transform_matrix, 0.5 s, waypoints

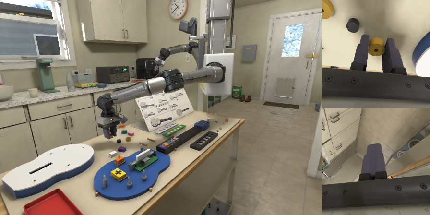R 482 -366 333, 52 0 -85, -85 0 -52, 0. L 614 551 69, 1 0 -100, 57 82 1, 26. Base. Camera 271 1348 436, 10 -96 -27, -100 -9 -3
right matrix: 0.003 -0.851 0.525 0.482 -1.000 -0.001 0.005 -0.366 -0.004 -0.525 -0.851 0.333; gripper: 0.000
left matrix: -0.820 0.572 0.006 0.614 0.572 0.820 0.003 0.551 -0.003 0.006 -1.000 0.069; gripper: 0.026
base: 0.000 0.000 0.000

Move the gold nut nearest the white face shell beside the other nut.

right matrix: 0.003 -0.852 0.524 0.481 -1.000 0.000 0.004 -0.366 -0.004 -0.524 -0.852 0.333
left matrix: -0.818 0.575 0.005 0.522 0.575 0.818 0.000 0.504 -0.004 0.002 -1.000 0.059; gripper: 0.001
base: -0.001 0.000 0.000
